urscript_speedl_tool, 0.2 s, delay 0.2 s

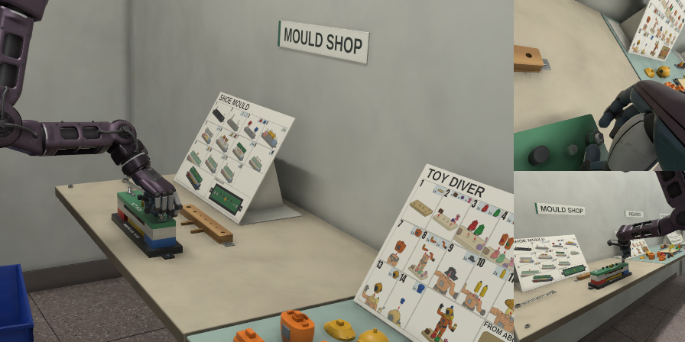R -187 516 1442, 4 100 -1, 91 -4 -42, 12, tips 14 22 91, 14 57 92, 5 36 61, -8 33 52, -19 34 48. Base. Camera 594, 1 27 96, 100 -4 0

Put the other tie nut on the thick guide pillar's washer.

speedl(in_tool([0.100, -0.162, -0.097, 0.00, 0.05, -0.90]), a=5)
rq_move(216)
set_thumb([0.000, 0.000, 0.000])
set_index([0.000, 0.000, 0.000])
set_middle([0.000, 0.000, 0.000])
set_ring([0.000, 0.004, 0.008])
set_little([0.000, -0.005, 0.006])
set_base([0.000, 0.000, 0.00])
